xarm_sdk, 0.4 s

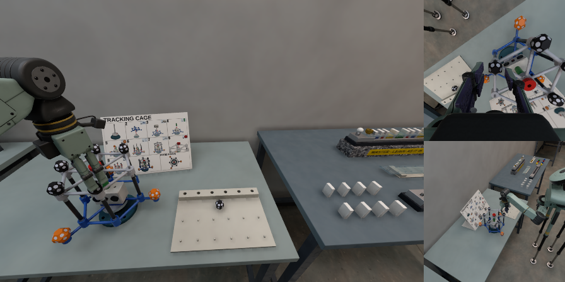R 602 216 274, 0 0 -100, 67 74 0, 43. Base. Camera 242 -22 580, 81 -21 -55, -25 -97 0
arm.set_servo_cartesian([601.9, 215.9, 274.4, 180.0, 0.1, 137.8])
arm.set_gripper_position(306)
base.move(0.0, 0.0, 0.0)

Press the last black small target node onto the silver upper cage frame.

arm.set_servo_cartesian([603.6, 162.0, 277.1, 180.0, 0.1, 138.1])
